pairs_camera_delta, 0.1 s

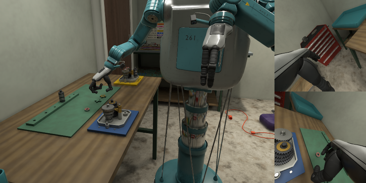R -186 9 1002, 6 95 30, -94 15 -31, 26, tips 16 18 107, 16 75 108, 6 44 74. L 198 -46 531, 2 93 37, 40 -34 85, 96, tips 15 12 123, 21 -106 124, 4 -106 125. Base. Camera 471, -2 -93 -37

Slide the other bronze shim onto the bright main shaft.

R: position x=-9 y=-5 z=+52 rotation rx=+1.0 ry=-3.2 rz=-0.2 thumb thumb_x=+0 thumb_y=+0 thumb_z=+0 index index_x=+0 index_y=+0 index_z=+0 middle middle_x=-1 middle_y=+0 middle_z=+0 | L: position x=+0 y=+0 z=+0 | base forward=+0 left=+0 turn_left=+0.0
